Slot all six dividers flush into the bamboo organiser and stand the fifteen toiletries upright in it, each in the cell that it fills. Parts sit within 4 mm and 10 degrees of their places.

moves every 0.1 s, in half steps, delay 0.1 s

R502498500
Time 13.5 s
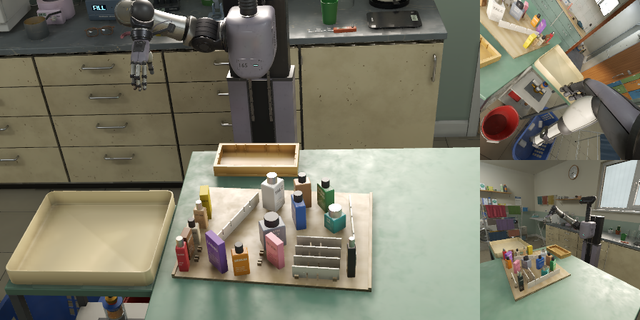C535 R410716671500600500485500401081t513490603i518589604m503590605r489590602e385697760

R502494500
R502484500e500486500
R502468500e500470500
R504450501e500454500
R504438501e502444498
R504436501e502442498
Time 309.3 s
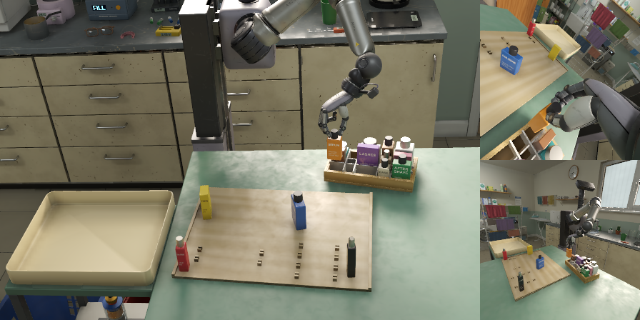C535 R544740616500597475400499499015t513524604i520552605m506552605r492535551e547657688

Rt501504500i499498500
hold
hold
R500498502
hold
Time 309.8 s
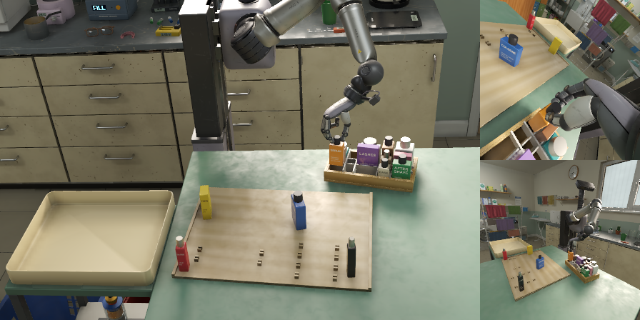C535 R545745618500597475400500500015t513524605i519552606m506552605r492535551e549660688

R500502502501500504500
R497504504503500509500
R499506504
R500506502
R500506502
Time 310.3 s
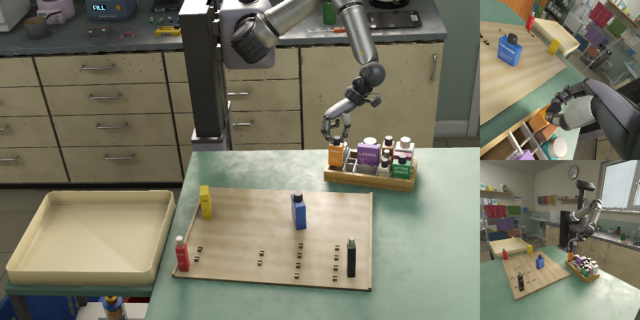C535 R545746618497597476400497500015t513524605i519552606m506552605r492535551e550661687

R498510502
R498514502
R498518502
R500514502
hold
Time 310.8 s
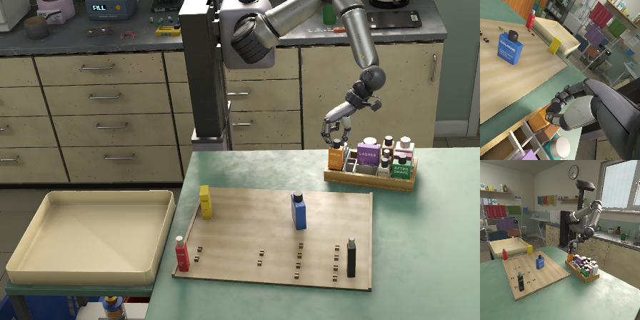C535 R545748618496597476400496500015t513524605i519552606m506552605r492535551e551663686

hold
hold
R497492504t499504499m500499500
R497482504
R498474502e489482502
R500472502e490480500
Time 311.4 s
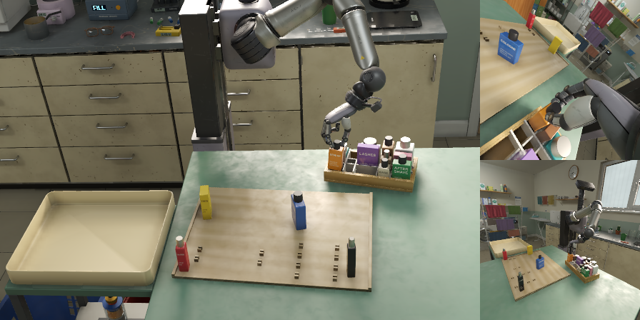C535 R545748618497597477400496500015t513524605i519552606m506552605r492535551e551663687

R500478502
hold
hold
hold
hold
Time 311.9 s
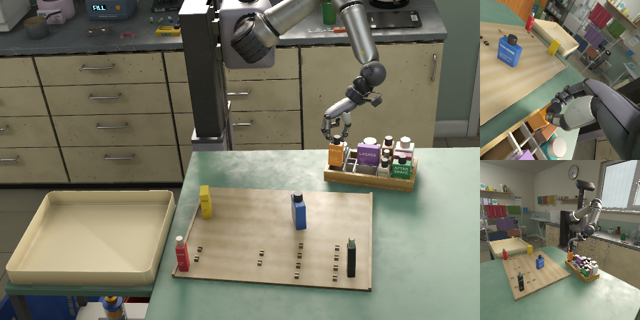C535 R545745618497597476400497500015t513524605i519552606m506552605r492535551e549660687

R498502502501498494500
R495506503502496490500
R495510503502496490500
R498514502
R500520502
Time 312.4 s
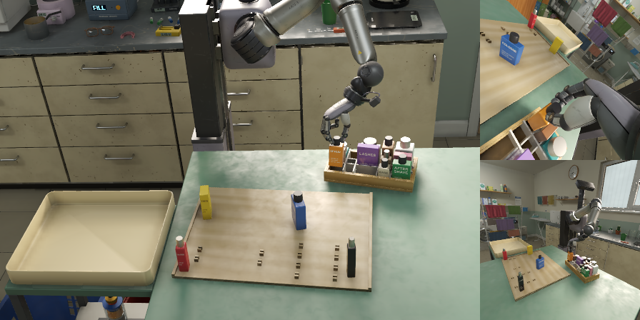C535 R545746618501597477400500499015t513524605i519552606m506552605r492535551e549659686

R500522502
R500516502
hold
hold
hold
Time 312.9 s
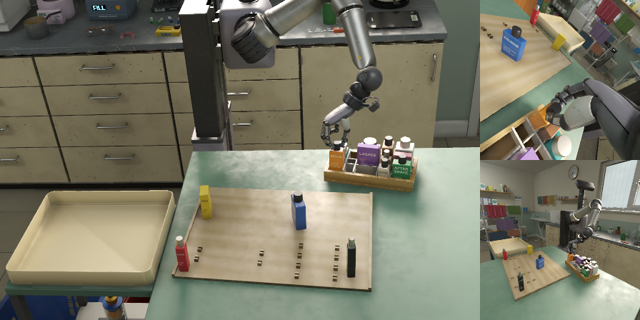C535 R545750618502597477400501498015t513524605i519552606m506552605r492535551e550660685

R498510502
R498522502500502498500
R500532502
R500532502502502498500
R499522504502502500500
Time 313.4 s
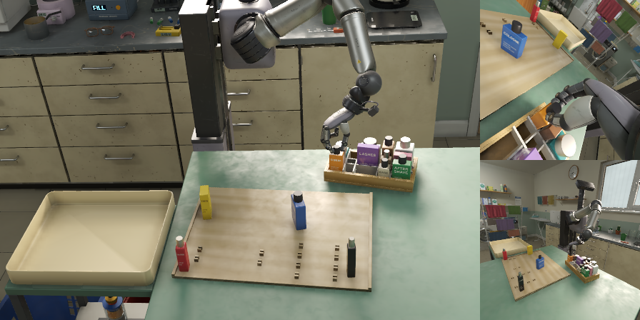C535 R545754618502597478400502499015t513524605i519552606m506552605r492535551e551662684

hold
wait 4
Rt500502500i500499500m500499500
Rt500499500i500499500m500500501
Rt500499500i500502500m500502500
Rt500497500i500503500m500503500
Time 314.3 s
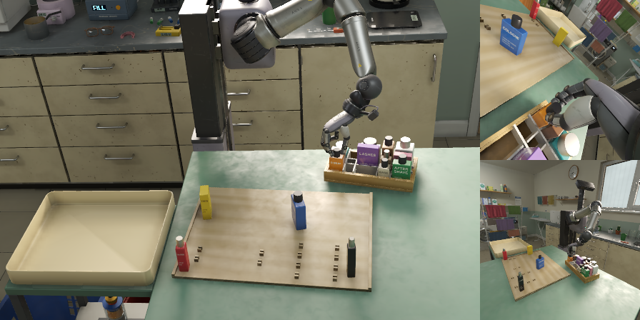C535 R545756618502598478400502500016t513523605i520552606m506552606r492535551e552664683

Rt500496500i500505500m500505500
Rt500493500i500509500m500510500r500500501
Rt500486500i500516500m500520500r500499503
Ri500515500m499522499r500499503
Rr500500503
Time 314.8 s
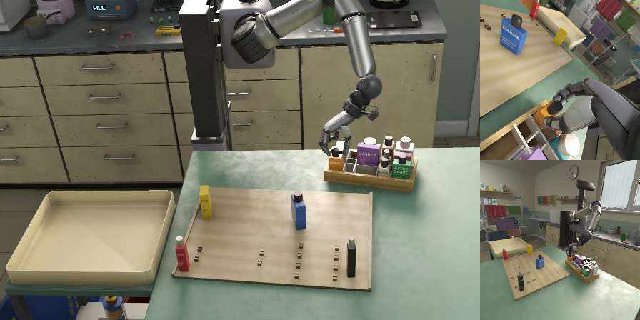C535 R545756618502598478400502500036t513515605i520563606m506563605r492534552e552664683

Rm500502500r500500502
Rm500496501
hold
R498488500
R494468499500498500500m500499500
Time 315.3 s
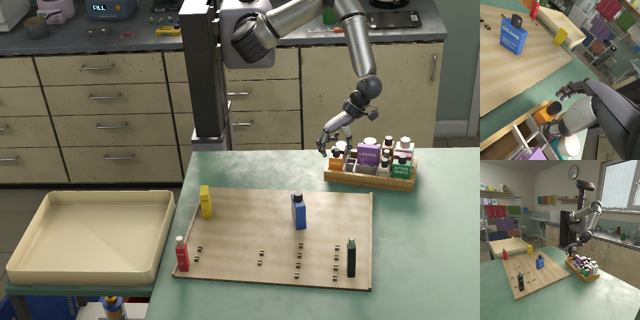C535 R545756618502598478400502500053t513507605i520573606m505573606r492534555e552664683

R473448490502488500500
R442434472508470501500
R406436452514452502500
R379450436517438505500
R363466431519430507500
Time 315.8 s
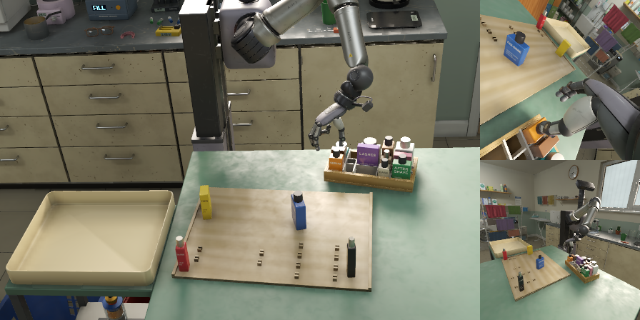C535 R538746614504598483401502486053t513507605i520573606m505572606r492534555e546655683

R354480436519428509500e435442427
R350490447518426511500
R347496459518426513500
R346500461516424517500
R347500457513424518500
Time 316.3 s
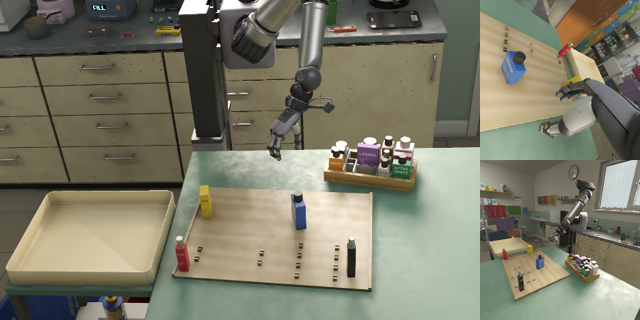C535 R507742601503600499422502438053t513507605i520573606m505572606r492534555e533643668

R350500449511424520500
R351502445509424522500
R351506443507424521500e432524396
R355510446502426523500e434540394
R372518455501436520500e443552402
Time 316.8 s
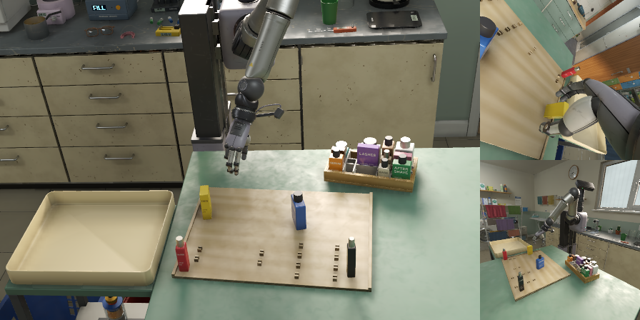C535 R475742590487599506467501406053t513507605i520573606m505572606r492534555e517642647

R398526465499448516500e453556413
R433524477500466512500e468548436
R465516488
R488504496499494504500
hold
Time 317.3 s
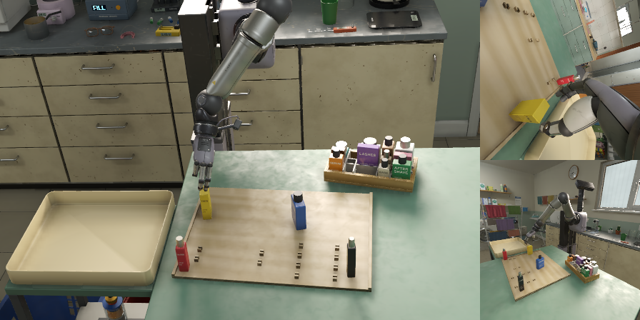C535 R454747582476597500502501400053t513507605i520573606m505572606r492534555e508651631

R502498502
hold
R502502502
R502520502
R502540502
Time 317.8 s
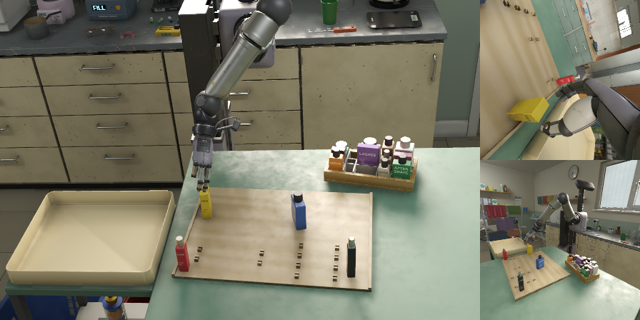C535 R454747582475597500502500400053t513507605i520573606m505572606r492534555e508652630

R500554500498500500500
R500556500
R500538502
hold
hold
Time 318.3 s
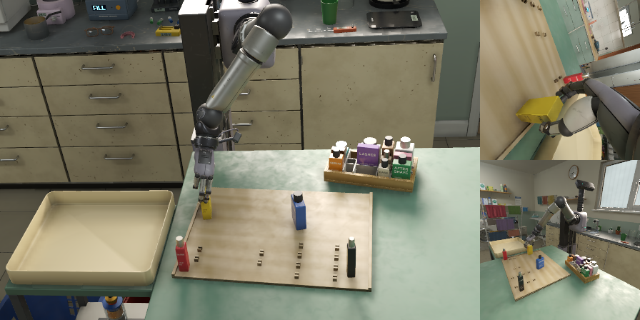C535 R453757582475597499502500400053t513507605i520573606m505572606r492534555e507659625

hold
hold
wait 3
R504498501
hold
hold
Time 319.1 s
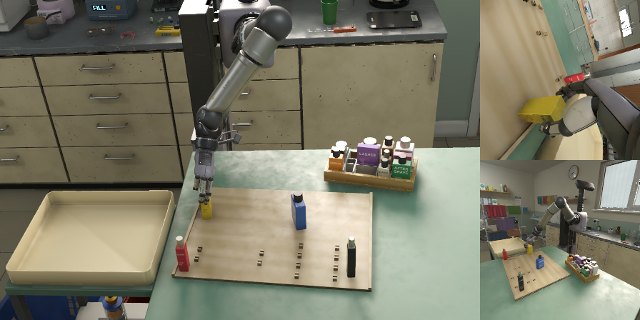C535 R453758582475597499502500400053t513507605i520573606m505572606r492534555e507660625

hold
hold
Rt500504500i500497500m500495500
hold
Rt500504500m500495500
Rt500504500i500497500m500495500
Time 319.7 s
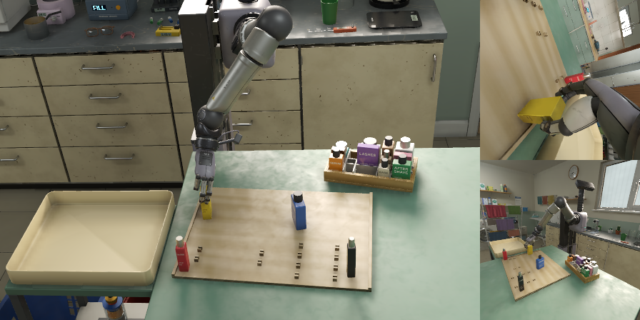C535 R454758582475597499502500400047t513510605i520570606m505568606r492534555e507660625

Rt500504500i500496500m500494500
Rt500504500m500494500
Rt500499500i500495500m500500499
Ri500495499
Ri500494499
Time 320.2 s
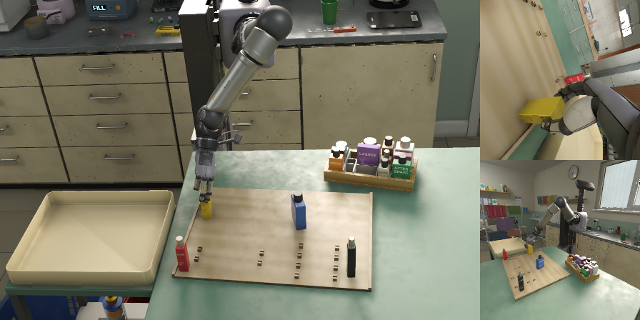C535 R454758582475597499502500400042t513511605i520565606m505565605r492534555e507660625

Rt500504500i500499500m500498500
Rt500507499m500497500r500500498
hold
Ri500497499r500500497
Rm500497499
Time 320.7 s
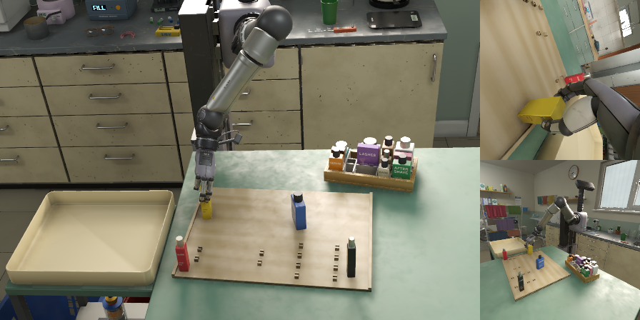C535 R454758582475597499502500400040t513512604i520565606m505564605r492534554e507660625

Rt500504500r500501498
hold
hold
hold
R502486502
R502466502
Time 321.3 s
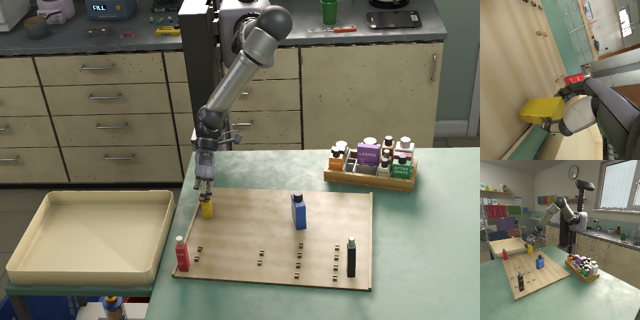C535 R454758582475597499502500400040t513511605i520564605m505564605r492535551e507660625

R502442502
R501420504e514456541
R499408504e521454548
R502402502e520452552
R507402505500496500500e513450557
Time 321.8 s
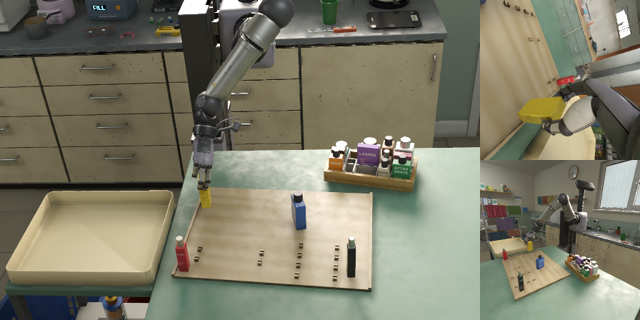C535 R454746582475597499503500400040t513511605i520564605m505564605r492535551e509652631

R515406508500488500500
R533420520500474500500
R558444532500456500500e528474551
R584468542502438500500t501505500e535484546
R603486551502422500500e531486546
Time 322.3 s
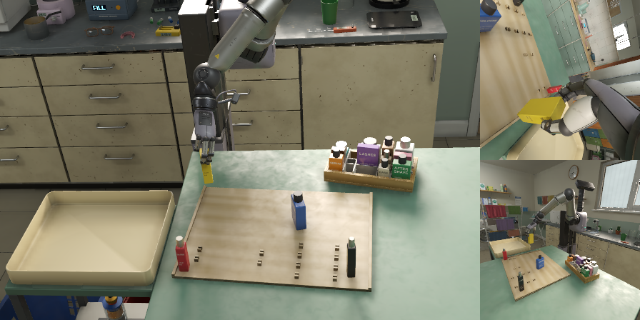C535 R459728584476597496516500401040t513511605i520564605m505564605r492535551e513643644

R616494557500412500500e516480549
R620498560500408500500e508476550
R621498556500406500500
R622500548500406498500
R625500539500406498500
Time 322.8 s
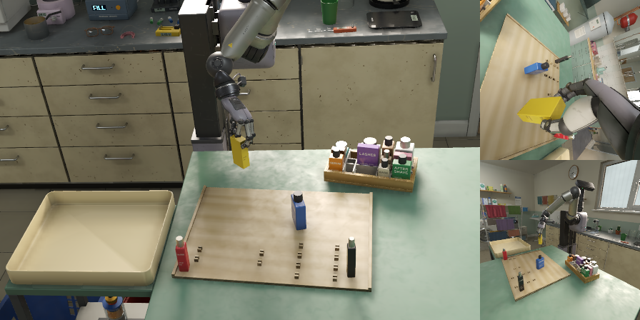C535 R482726595481597483570501429040t513511605i520564605m505564605r492535551e518639654

R627500531500406498500
R631500527500406500500
R633500532500406500500
R635498540500406498500
R633498552500406498500
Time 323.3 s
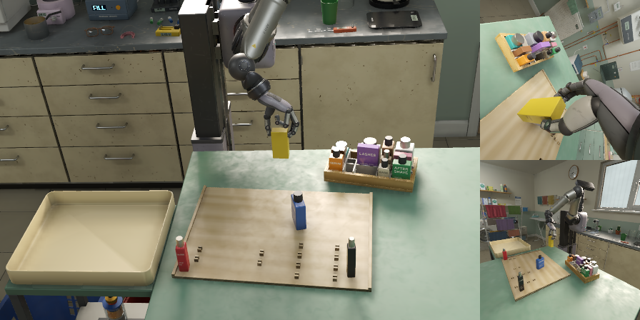C535 R510726602497597475599501490040t513511605i520564605m505564605r492535551e520637660

R630498562500406498500e515502523
R624500571500408498500
R615498575500408498500
R605498580500410500500
R595500578500414500500
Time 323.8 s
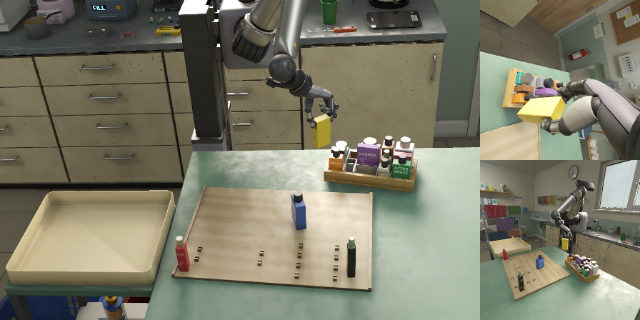C535 R537726615513597479583500555040t513511605i520564605m505564605r492535551e524638665

R583502572500420500500
R574514559502432498500
R562536544502444498500
R546562528502462498500
R528584515500478500500
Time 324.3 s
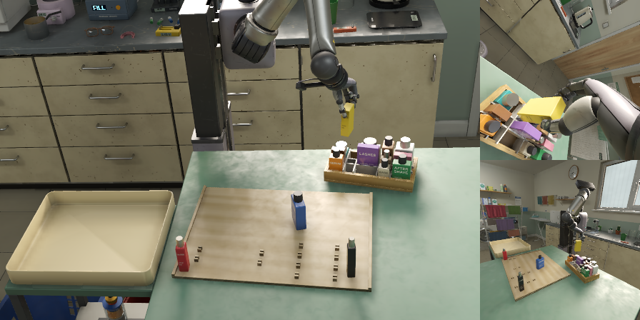C535 R555729629522597490540500591040t513511605i520564605m505564605r492535551e531641669

R511586508
R501576504
R497552504
R498528502
hold
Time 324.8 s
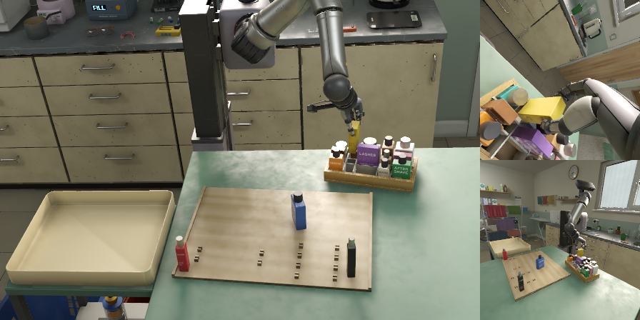C535 R559745631523597492531500595040t513511605i520564605m505564605r492535551e537649662

hold
hold
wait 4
R497498504
hold
hold
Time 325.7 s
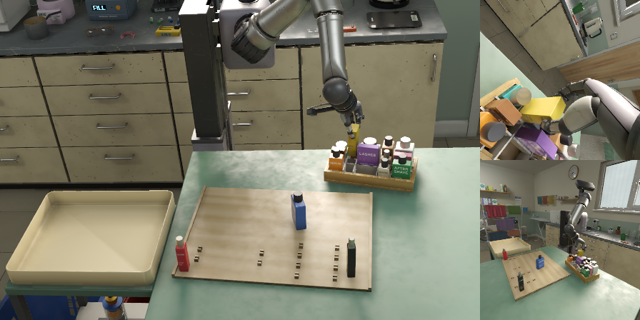C535 R559746631523597492531500595040t513511605i520564605m505564605r492535551e538650661

hold
R501502504496498497500e495496495
R501506504494498497500
R501510504
R499514504
R499520504
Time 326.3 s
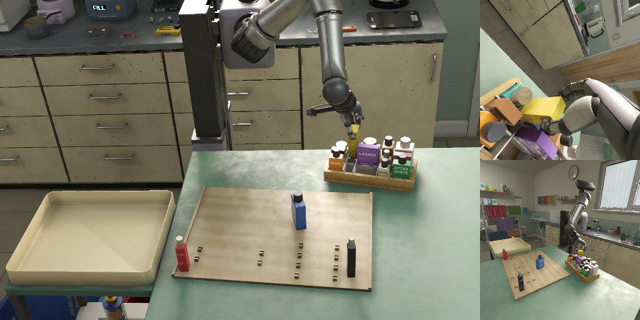C535 R559747631524597490531502595040t513511605i520564605m505564605r492535551e537649661

R500522502
R500516502
hold
hold
hold
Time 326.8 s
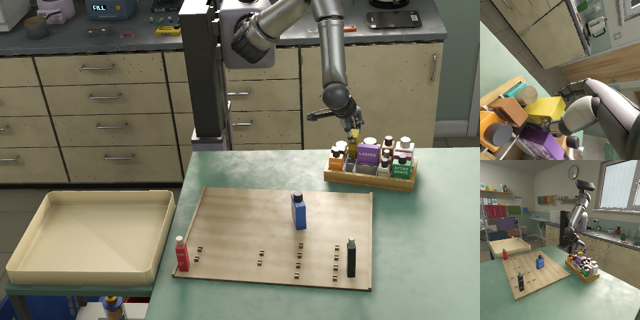C535 R559751631524597490531502595040t513511605i520564605m505564605r492535551e538651659

R498510502
R498522502
R500532502
R500532502
R500522502
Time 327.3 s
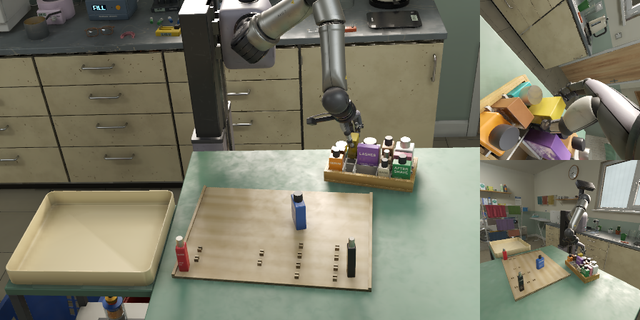C535 R559755631524597490531502595040t513511605i520564605m505564605r492535551e539653657

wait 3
Rt500503500i500499500m500499500
Rt500501500i500500501m500500501
Rt500498500i500502500m500502500
Rt500497500i500503500m500503500
Rt500496500i500504500m500504500
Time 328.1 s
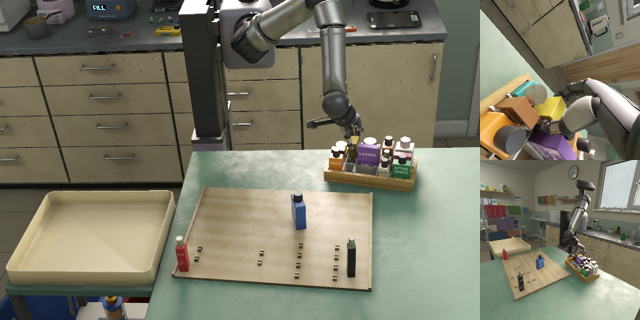C535 R559757631524596490531502595042t513510605i520565606m505564605r492535551e540655656

Rt500496500i500506500m500506500r500500501
Rt500498500r500499502
Rr500499503
R500488500t500501500
R498466500r500500502
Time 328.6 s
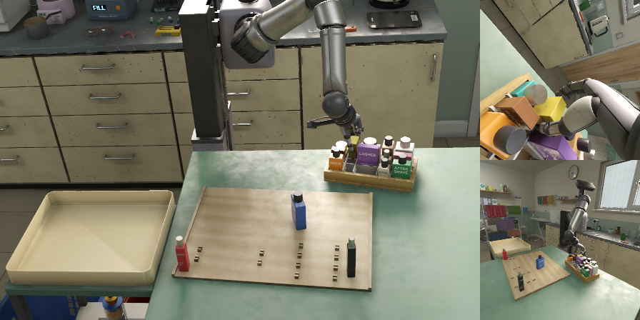C535 R559757631524596490531502595052t513506605i520571605m505571605r492534553e540655656

R492442489501514504500
R478420472503538507500
R465418454506562511500
R455434438508580511500
R451456429512590512500
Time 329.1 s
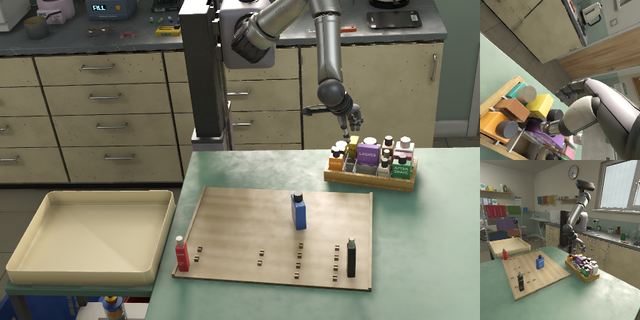C535 R556746627519597488547502588052t513507605i520571605m505571605r492534555e536649660

R449474425514594512500
R449486425515594510500
R448494423515594508500e485502469
R447496425515594507500
R446498422518594503500
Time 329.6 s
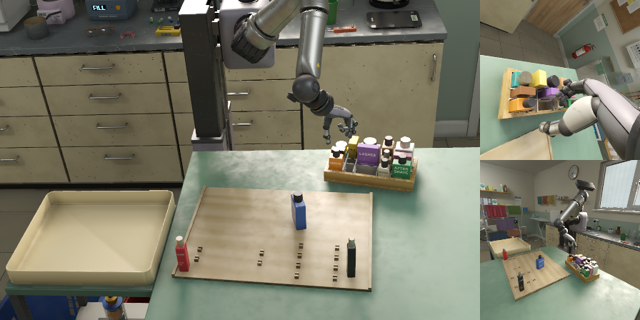C535 R545740611503600491592501539052t513507605i520571605m505571605r492534555e533647657

R445498424518594501500
R446500422516594499500
R445498424517594495500
R443498424515594492500
R443498424514594490500
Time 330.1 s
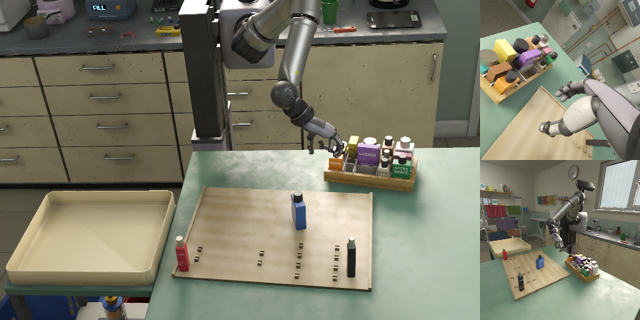C535 R533740594500600504596501471052t513507605i520571605m505571605r492534555e530649650

R443500424512594490500
R443502426512594488500
R443504428510594485500e484512471
R444508430507590485500
R449514437505582485500
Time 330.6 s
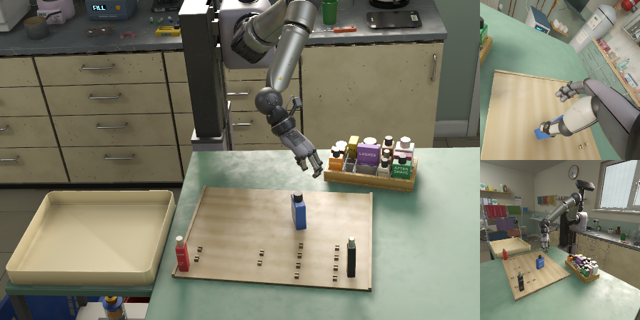C535 R522740578514599510554501416052t513507605i520571605m505571605r492534555e527652643

R463516455502562488500
R480510476501536494500
R493504493
hold
R500498502
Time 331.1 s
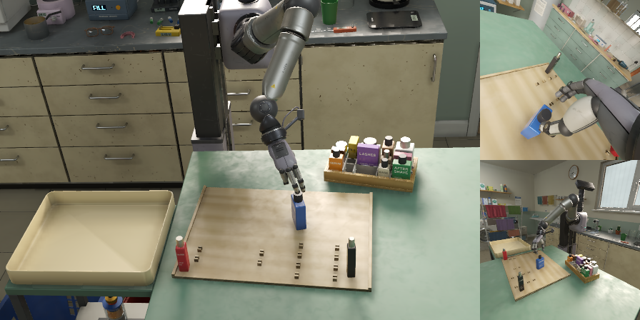C535 R515743568525597504516500401052t513507605i520571605m505571605r492534555e526654639

hold
R500502502t500503500i500496500m500496500
R502520502t500510500i500495500m500495500
R502540502i500495500m500495500
R502554502500502500500t499503500i500495500m500495500
R500554502t499503499i500495500m500495500
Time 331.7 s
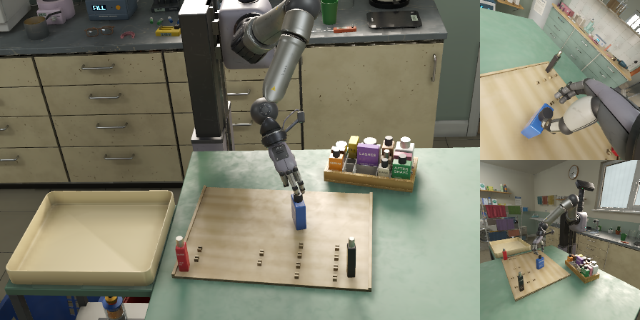C535 R515746568524597504516500401040t513514605i520567605m505567605r492534555e526656638

R500538502t500504499i500498500m500499500
Rt501516497i499493499m500494499r500500498
Rt500504500i500497500m500497500r500499500
Rt500496501i500500501m500499500r500500501
Ri500502500
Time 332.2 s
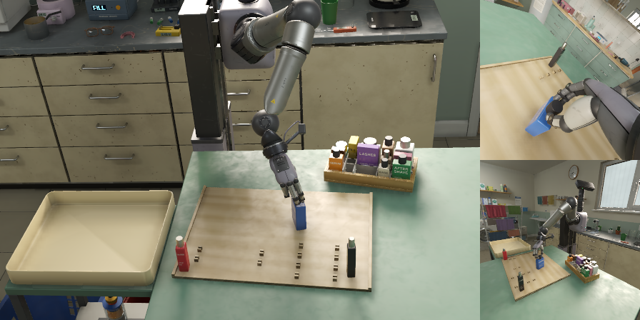C535 R515753568524597504515500401023t513525603i520559605m505560605r492534554e526660634

hold
hold
R500498498
hold
hold
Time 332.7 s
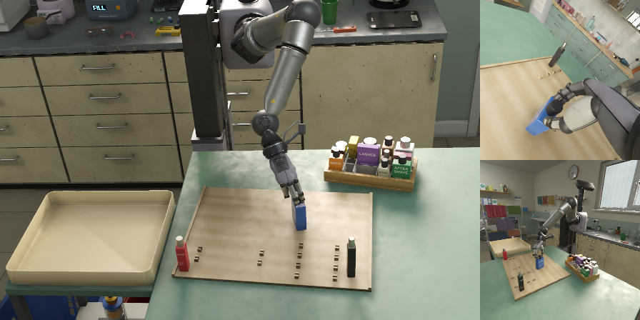C535 R515753568524597504515500401032t513517605i520561605m505561605r492534556e526660634

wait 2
Rt500506499i500497500m500496500
Rt500507499i500496500
Rt500506500m500496500
Ri500496500m500496500
Rt500503500i500496500m500496500
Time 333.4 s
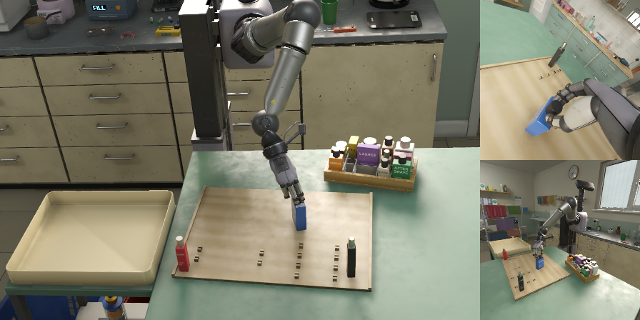C535 R515753568524597504515500401022t513523604i520558605m505557605r492534556e526660634

Rt500499500i500496500m501500500
Rt500503499i500500499m500499500r500500499
Rt500505499i500501500r500500498
Rt500506499i499500500m500498499r500500497
Rt500504499i500498500
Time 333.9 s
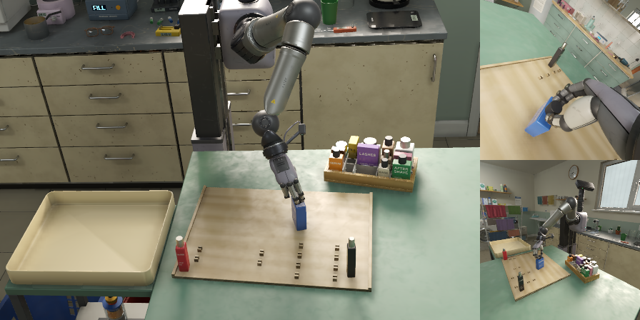C535 R515753568524597504515500401020t513523604i520557605m505556605r492534555e526660634

Rr500500498
Rr500501498
hold
hold
R502496500
R502478502498498500500
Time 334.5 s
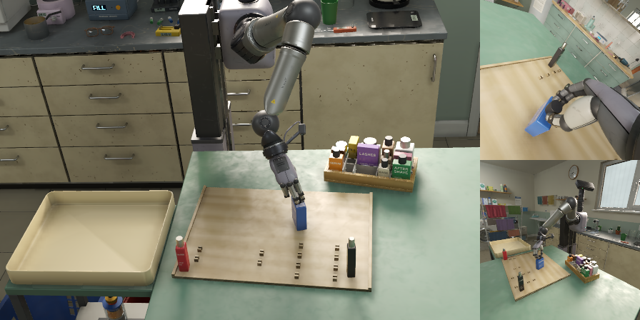C535 R515753568524597504515500401020t513524604i520556605m505556605r492535551e526660634

R507456507498494500500
R526430527500482500500
R553414547500468500500
R583422572500448500500
R601440587500436500500
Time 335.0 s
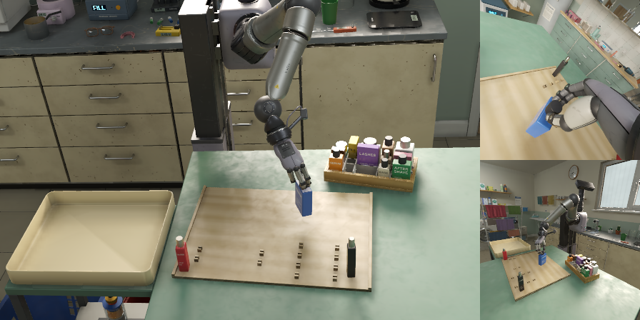C535 R520742572524597506527500404020t513524604i520556605m505556605r492535551e527654640

R603464590500436500500
R592482580500442500500
R573492562500454500500
R560496552502460500500
R568498558502458500500
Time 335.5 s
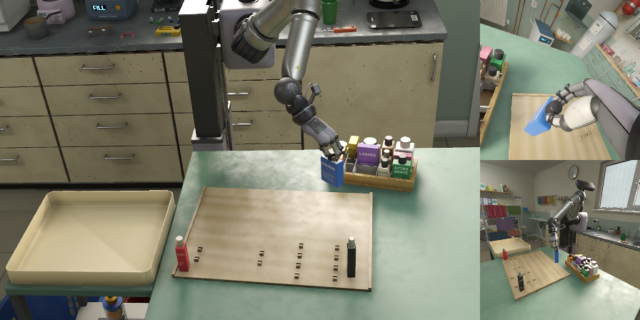C535 R540736589519597515564500423020t513524604i520556605m505556605r492535551e530647653

R583502572500448500500
R601508587500438500500
R606516594500432500500
R590526580500442498500
R565532559500458498500
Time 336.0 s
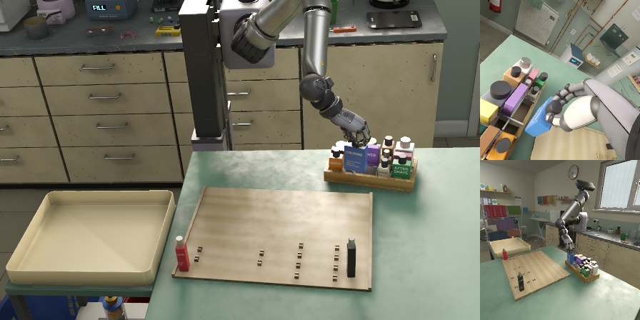C535 R558738605510597522590500456020t513524604i520556605m505556605r492535551e534647659

R535526532500478498500t501504500m500498500
hold
R503502505
hold
R499498504500500500500
